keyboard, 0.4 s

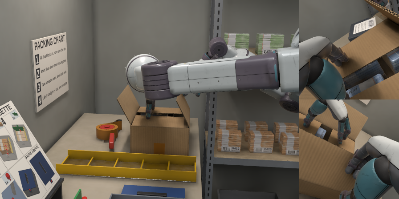R 207 429 1779, 1 100 0, -96 1 28, 39, tips 21 28 153, 30 88 155, 6 86 154. L 6 501 1701, 1 100 2, -10 2 -100, 119, tips 22 9 152, 30 -130 154, 6 -131 155. Base. Camera 660, 0 25 97, 100 -1 0

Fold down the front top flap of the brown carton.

R> a40 f43 w4 z3 middle -1 3 0 L> a5 r48 s15 k1 q14 l6 thumb -1 6 -1 middle 0 0 -1
